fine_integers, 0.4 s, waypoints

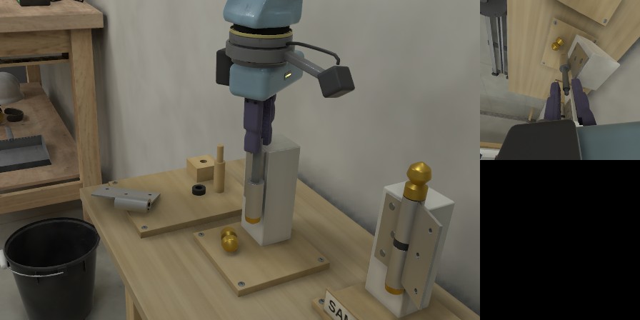R 603 -70 150, 0 -1 -100, 83 56 0, 17. Camera 332 -520 371, 44 79 -43, 88 -47 5
60282,-7031,14988,14656,27678,-135,1695

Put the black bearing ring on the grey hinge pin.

60272,-7006,15346,14669,27678,-144,1695
